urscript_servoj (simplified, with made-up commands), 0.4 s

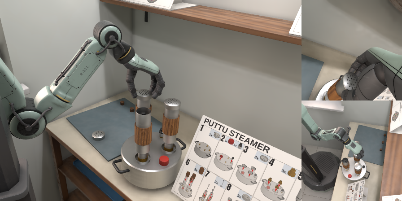R joints 85 14 124 -1 -99 4, 140 -520 314, 3 -2 -100, 2 -100 2, 48, tips 20 23 149, 28 90 150, 5 91 150, -17 84 145. Torso joints 827. Base. Camera -641 -213 752, 80 -35 -49, -38 -92 3
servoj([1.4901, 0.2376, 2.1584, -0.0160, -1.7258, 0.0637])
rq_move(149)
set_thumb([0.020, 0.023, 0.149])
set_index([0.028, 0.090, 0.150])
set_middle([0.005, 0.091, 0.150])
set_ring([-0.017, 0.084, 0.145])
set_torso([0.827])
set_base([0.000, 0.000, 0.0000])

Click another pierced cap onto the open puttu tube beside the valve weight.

servoj([1.4894, 0.2371, 2.1463, -0.0173, -1.7248, 0.0624])
rq_move(145)
set_thumb([0.020, 0.022, 0.149])
set_index([0.028, 0.091, 0.150])
set_middle([0.005, 0.092, 0.150])
set_ring([-0.017, 0.085, 0.145])
set_base([0.000, 0.000, -0.0001])
